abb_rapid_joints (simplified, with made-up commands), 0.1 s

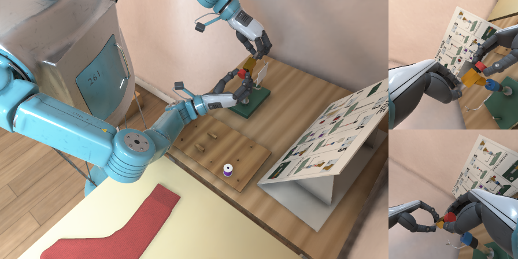R joints 73 3 -115 84 -54 -76 -140, 514 144 958, 36 89 29, 92 -39 7, 25, tips 15 25 125, 23 65 125, 6 66 126. L joints 121 56 -117 126 40 -57 59, 544 220 990, 33 21 -92, -87 44 -21, 12, tips 15 -32 124, 23 -59 126, 6 -59 126. Torso joints 262. Base. Camera 607 -470 1507, -24 56 -79, 95 31 -7
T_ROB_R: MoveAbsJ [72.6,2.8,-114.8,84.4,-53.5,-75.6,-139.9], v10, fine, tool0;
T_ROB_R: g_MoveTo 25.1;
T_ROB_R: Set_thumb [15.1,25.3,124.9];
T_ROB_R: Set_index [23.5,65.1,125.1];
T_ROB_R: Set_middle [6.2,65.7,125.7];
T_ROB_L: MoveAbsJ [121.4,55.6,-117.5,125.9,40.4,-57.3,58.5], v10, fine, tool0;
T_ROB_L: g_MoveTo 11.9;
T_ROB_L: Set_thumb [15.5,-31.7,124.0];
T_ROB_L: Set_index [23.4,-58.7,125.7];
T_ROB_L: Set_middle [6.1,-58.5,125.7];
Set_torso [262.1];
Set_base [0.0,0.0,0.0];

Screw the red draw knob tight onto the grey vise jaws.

T_ROB_R: MoveAbsJ [72.8,3.8,-113.8,86.5,-51.5,-73.9,-139.3], v100, fine, tool0;
T_ROB_R: g_MoveTo 24.8;
T_ROB_R: Set_thumb [15.2,24.8,124.6];
T_ROB_R: Set_index [23.5,61.1,125.6];
T_ROB_R: Set_middle [6.7,67.1,125.5];
T_ROB_L: MoveAbsJ [121.4,55.6,-117.5,125.8,40.3,-57.2,58.6], v10, fine, tool0;
T_ROB_L: g_MoveTo 0.0;
T_ROB_L: Set_thumb [18.5,-49.0,118.6];
T_ROB_L: Set_index [21.5,-47.9,121.8];
T_ROB_L: Set_middle [5.8,-52.4,123.3];
Set_base [0.1,0.0,0.0];
